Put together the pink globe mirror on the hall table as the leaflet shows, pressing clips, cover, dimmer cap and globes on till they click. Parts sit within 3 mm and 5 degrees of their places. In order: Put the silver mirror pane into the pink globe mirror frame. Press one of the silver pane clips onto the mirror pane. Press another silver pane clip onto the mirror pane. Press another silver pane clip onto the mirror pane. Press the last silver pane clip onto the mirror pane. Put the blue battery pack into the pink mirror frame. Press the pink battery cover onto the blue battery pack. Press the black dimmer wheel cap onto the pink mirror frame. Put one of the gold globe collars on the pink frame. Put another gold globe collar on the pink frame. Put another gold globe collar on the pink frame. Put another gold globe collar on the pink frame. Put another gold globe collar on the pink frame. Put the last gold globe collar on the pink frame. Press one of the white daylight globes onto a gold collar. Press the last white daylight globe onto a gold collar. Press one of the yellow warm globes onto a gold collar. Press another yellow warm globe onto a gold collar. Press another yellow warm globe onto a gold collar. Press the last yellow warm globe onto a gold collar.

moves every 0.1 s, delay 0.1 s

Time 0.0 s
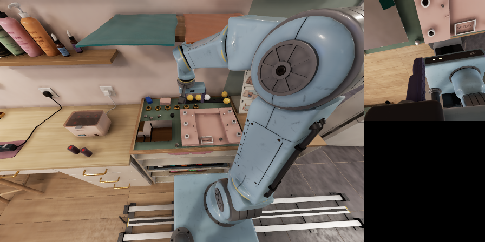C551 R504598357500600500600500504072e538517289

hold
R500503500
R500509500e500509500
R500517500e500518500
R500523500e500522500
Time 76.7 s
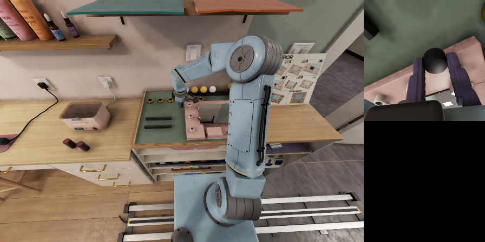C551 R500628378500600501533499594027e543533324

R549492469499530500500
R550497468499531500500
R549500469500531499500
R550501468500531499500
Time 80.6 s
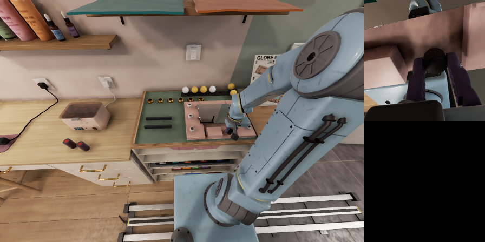C551 R560635340500600500600500504027e555518291

hold
R500500500500500500514
R500500500500500500506
hold
hold
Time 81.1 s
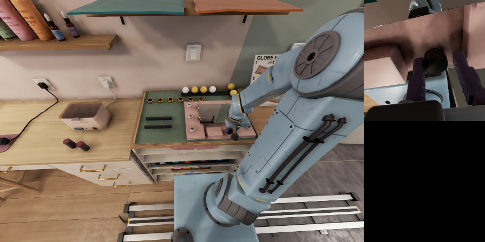C551 R560635340500600500600500504033e555518291

hold
R499500500
R497499501
R495490504
R492481509500499500518
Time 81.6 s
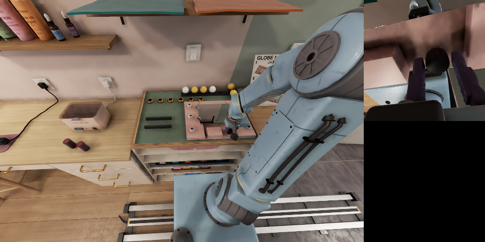C551 R559634341500600500600500504033e554518291

R482481523500498500500
R472487537500497500500
R467493543500496501500
R466496544500496501500
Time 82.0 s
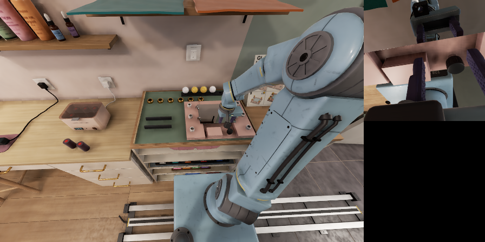C551 R550627353500600500600500507051e552518292

R466498545500496500500
R465499546500496500500
R464500545500497500500
R465501545500497500500
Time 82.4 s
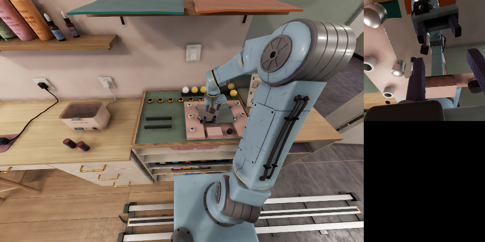C551 R533626375500600500599500514051e550526312

R465503546501496500500
R466505545501496501500
R467507543500497501500
R468510542500498500500
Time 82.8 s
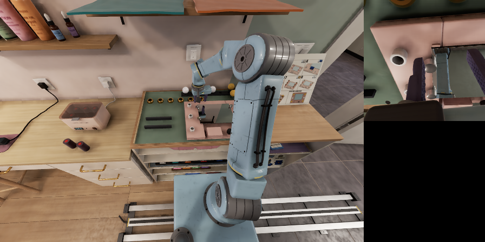C551 R518628395500600500598500519051e543537328

R475511534500498500500
R483509523
R491505513
hold
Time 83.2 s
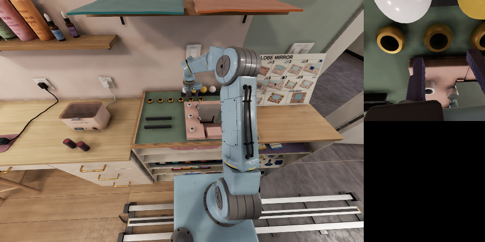C551 R509632405500600499598500521051e539545337

R500500500
hold
R500501500
R501508502
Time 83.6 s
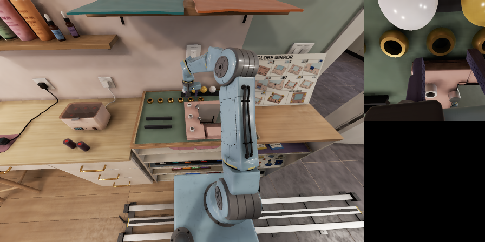C551 R509632406500600500598500521051e538546338

R500516504
R500519504
R500518502501500500460
R502512501501500500460e504505505
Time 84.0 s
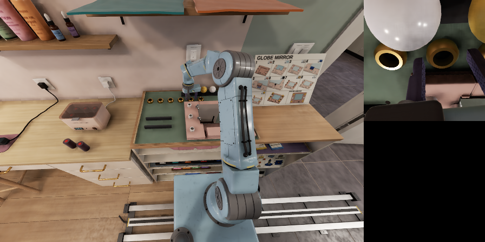C551 R509639407500600500598500521051e538548341

R502504500500500500460
R502501500500500500460
R501501500500500500490
R500500500500500500490
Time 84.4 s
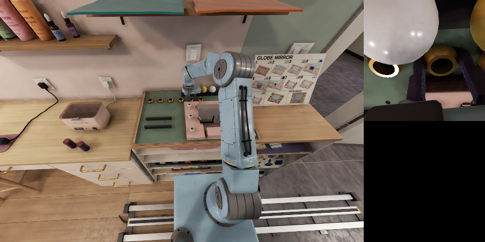C551 R510641407500600500598499521041e539550342

R500500500500500501490
hold
hold
hold
R500489499
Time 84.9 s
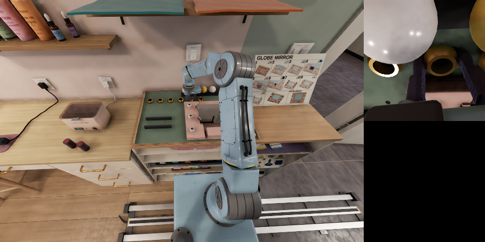C551 R510641407500600500598500521040e539549342

R500477496
R498466487
R496465478
R494477466
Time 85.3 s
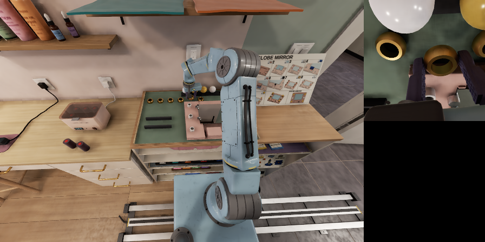C551 R510632404499600501598500521040e540544337

R493492460499499499500
R493502466
R495506476500500500500
R498505488
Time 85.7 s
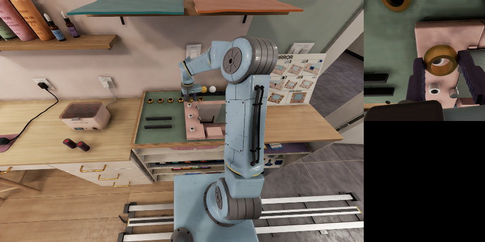C551 R507627388500600500598500522040e539534325

hold
hold
hold
hold
R501502501
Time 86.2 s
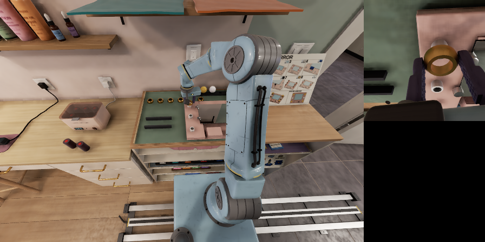C551 R506628386500600500598500521040e539534324

R501505501
R501506501
R500506500
R500505500
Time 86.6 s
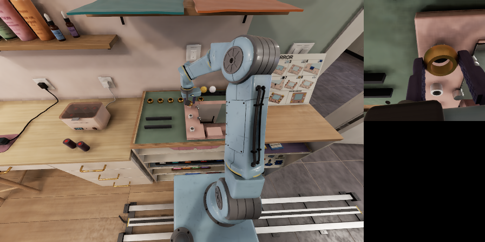C551 R507630387500600500598500521040e539534325

R500505500
R500506500
R500506500
R500505501
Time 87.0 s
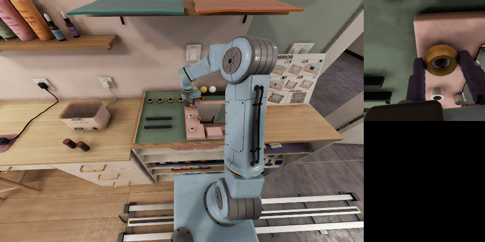C551 R507632387500600500598500521040e539535326

R500505501
R500504500
R500503499
hold
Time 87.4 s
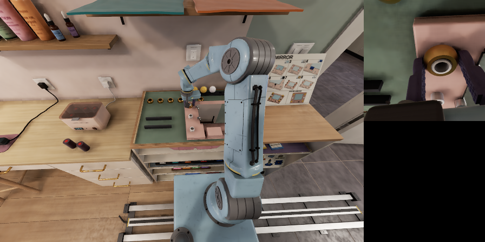C551 R507634387500600500598500521040e539536327

hold
R500501500500500500515
R500501500500500500506
hold
hold
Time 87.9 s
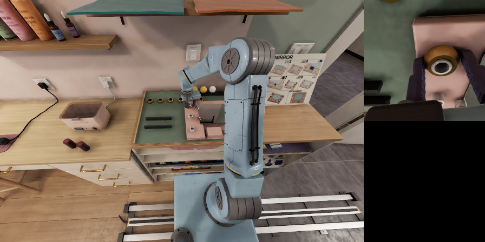C551 R507634387500600500598500521047e538536328

hold
R499499500
R498498500
R495492504
R492483510500500500505
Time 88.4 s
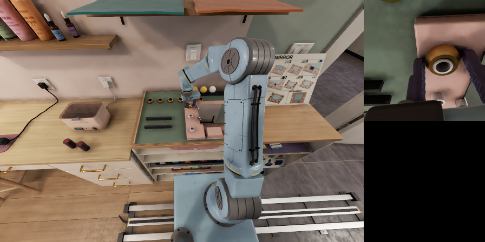C551 R506634387500600500598500521047e538536327

R483485523
R472495538
R472506539
R479510530
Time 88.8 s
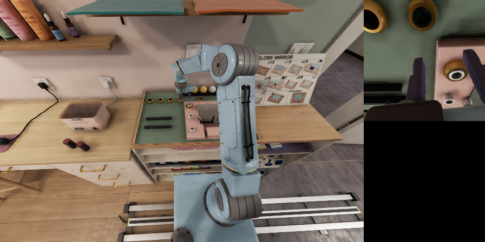C551 R497630399500600500598500522047e534541332

R489508517
R495505506
hold
R500499500
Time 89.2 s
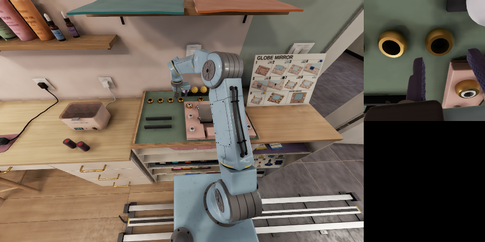C551 R493632405500600500598500522052e529548339

hold
hold
R500509502
R499518504
R499521504
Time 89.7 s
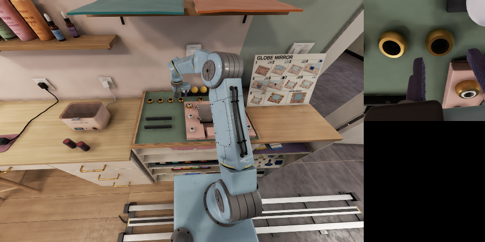C551 R493633406500600501598500522052e529549340

R499517502499500500460
R501510500500500500460
R502504500500500500460
R502500500500501500460
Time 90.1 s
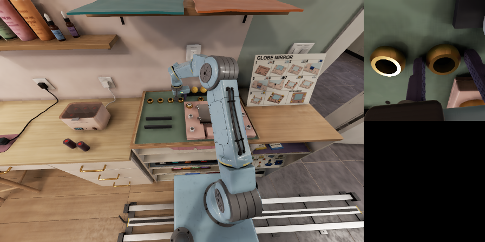C551 R492641406500600500598500522043e528553343

R501501501500501500490
R500500500500500500490
R500500500500500500490
hold
hold
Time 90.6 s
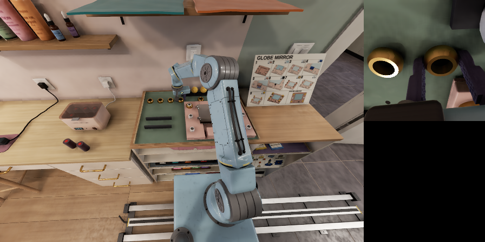C551 R493641407500600500598500521040e529553343

R502486496e506492495
R504471490
R509463476
R512466462500499500500
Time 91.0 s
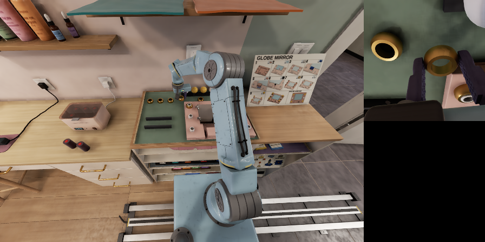C551 R494633403500600500598500521040e531549340

R516478452
R519490445
R519499444
R519504445
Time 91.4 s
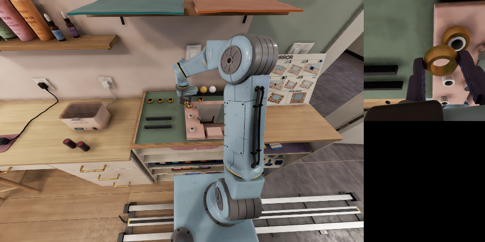C551 R502625382500600501598500521040e536533323

R515507456
R511508470
R506505485
hold
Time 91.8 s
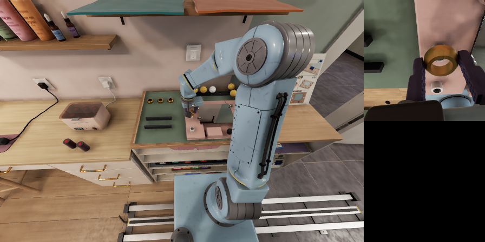C551 R508628365499600500598500521040e539525310

hold
hold
R500502500
R500505500
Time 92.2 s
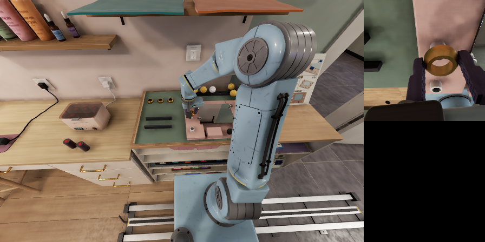C551 R508628365500600500598500521040e540525310

R499506500
R499506500
R500506500
R501505500
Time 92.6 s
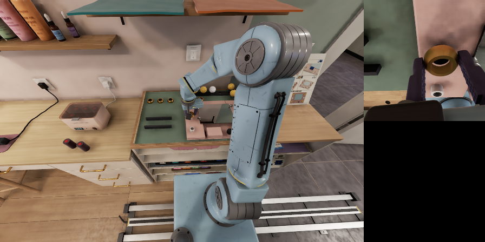C551 R507630364500600500598500521040e539525311

R500505500
R500506500
R500506500
R500505500
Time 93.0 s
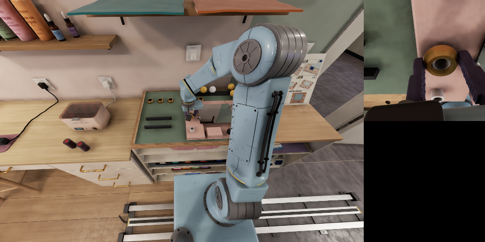C551 R508633364500600500598500521040e539526312

R500504500
R500503500
hold
hold
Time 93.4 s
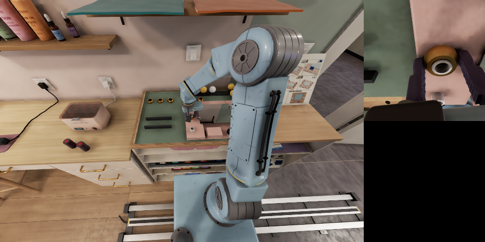C551 R508634364500600500598500521040e539527314

R500501500500500500515
R500500500500500500506
hold
hold
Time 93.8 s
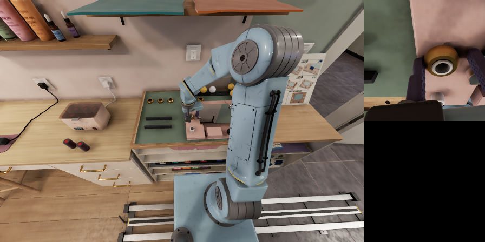C551 R508634364500600500598500521049e539527314

hold
R499500500
R498495500
R499484501
R503475506500500500505
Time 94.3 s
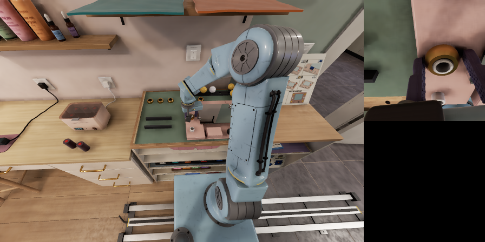C551 R507634364500600500598500521047e539527313

R510475521
R516482537
R521491545
R523497547
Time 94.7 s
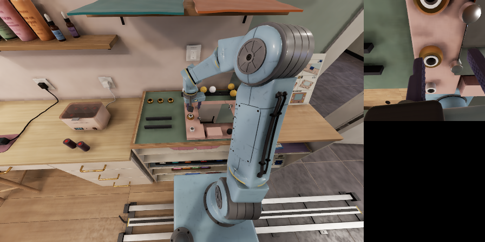C551 R511624373500600500598500521052e541526313

R523501550e512521532
R522505548
R521511545
R519517539
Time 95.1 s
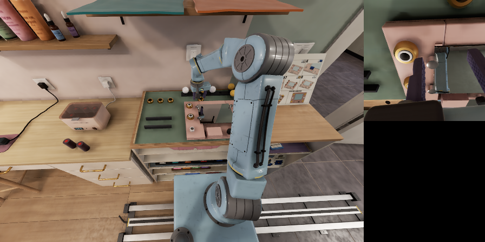C551 R521624394500600499598500521052e546535326

R512521526
R506519513
R502510505
hold
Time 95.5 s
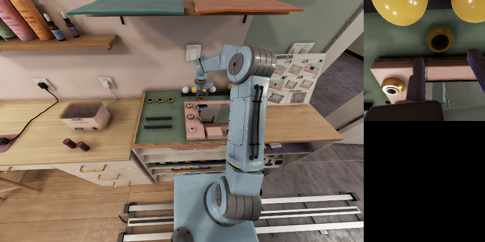C551 R527632406500600499598500522052e548544336

hold
hold
R499509501
R498518503
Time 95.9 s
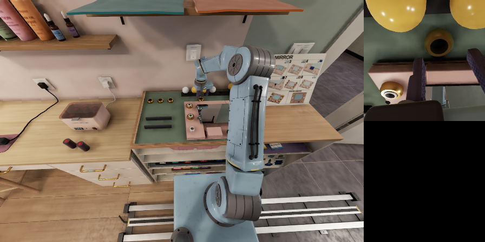C551 R527632407500600500598500522052e548544337

R498520503
R499516501500500500460
R501510500500500500460
R502505501500500500460
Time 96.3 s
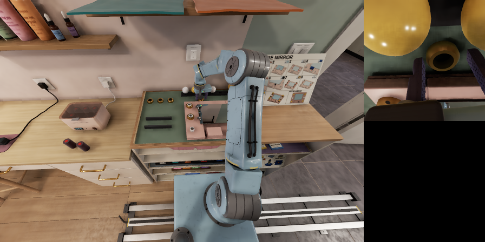C551 R526640408500600500598500522048e547547340

R502501500501500500490
R502501500500500500490
R502501500500500500490
hold
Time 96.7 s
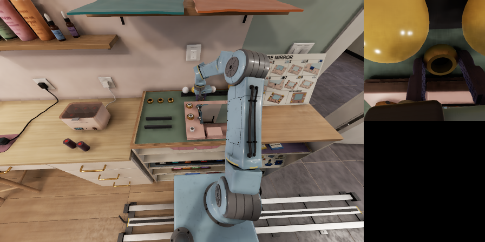C551 R527641408500600500598500522040e547548340

hold
hold
R505488499500501500500
R512474497500502500500
R525466492500505500500
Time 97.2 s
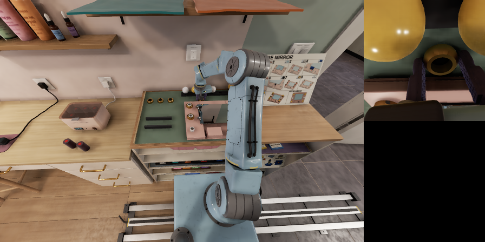C551 R528639407500600500598500521040e548547339

R537467489500508500500
R548476486499509500500
R555486484499510500500
R557495484500511500500
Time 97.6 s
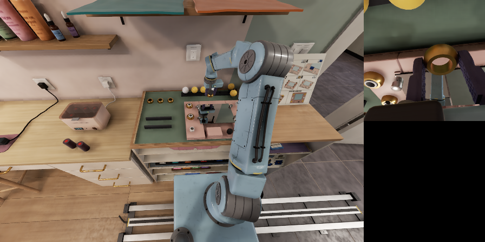C551 R543625403500600500599500511040e554539330

R557499484500512500500e525493485
R556503484500511500500
R553506485500509500500
R543506488500507500500
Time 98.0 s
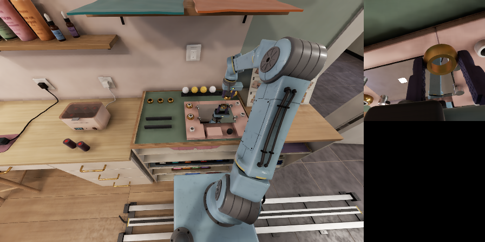C551 R567625396500600500600500494040e564535323

R529506492500504500500
R515504495
hold
R500500500500500499500
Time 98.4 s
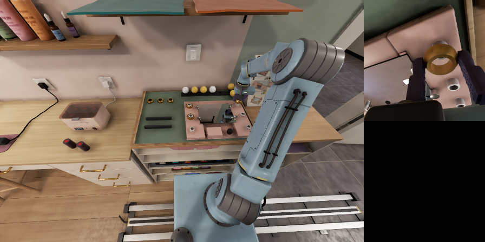C551 R581627392500600500599500487040e570535321

hold
hold
hold
R500502500
R500504499
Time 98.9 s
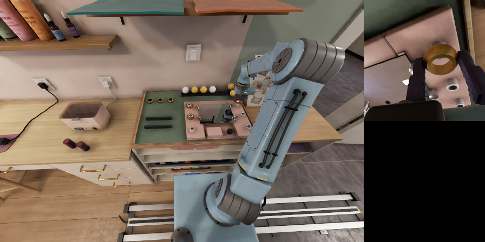C551 R582627392500600500599500487040e570535321

R500506499
R500506499
R500506500
R500506500
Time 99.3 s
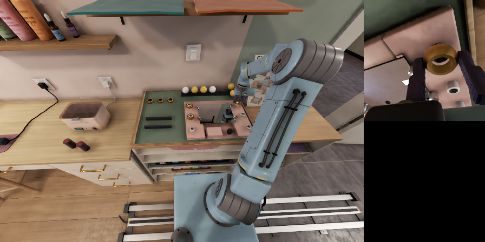C551 R582629391500600500599500487040e570536322

R500506500
R500506500
R500506500
R500505500
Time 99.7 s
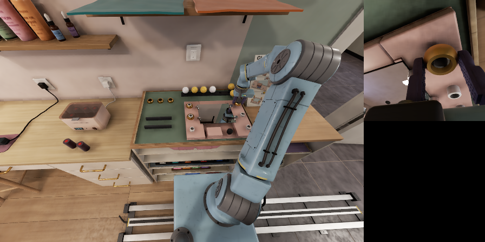C551 R582632391500600500599500487040e571537323

R500504500
R500503500
hold
hold
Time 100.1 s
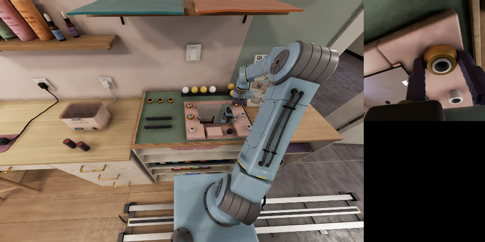C551 R582634391500600500599500487040e571537324

R500501500500500500514
R500501500500500500506
hold
hold
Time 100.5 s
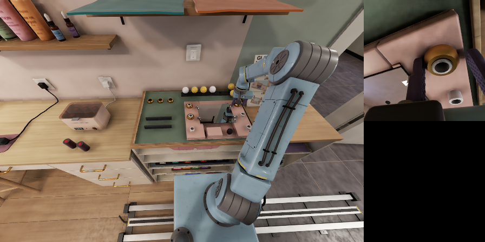C551 R582634391500600500599500487048e571538324

R500499500
R498498501
R496492501
R493481501
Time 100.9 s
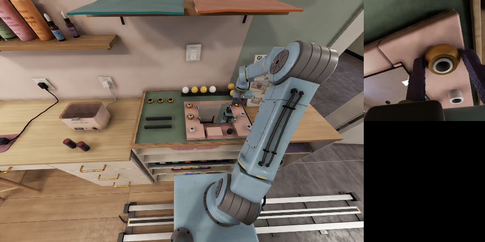C551 R581633391500600500599500487046e571537324

R481478502500500500505
R461486505
R447494507
R444498507
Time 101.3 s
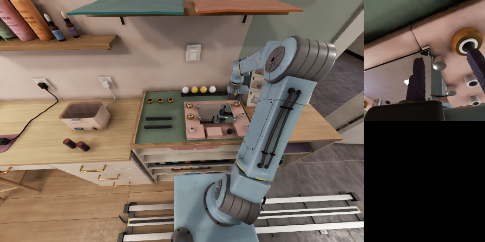C551 R569626393500600501599500487051e565534322

R442499507
R443500507
R444500507e479505509
R443500508
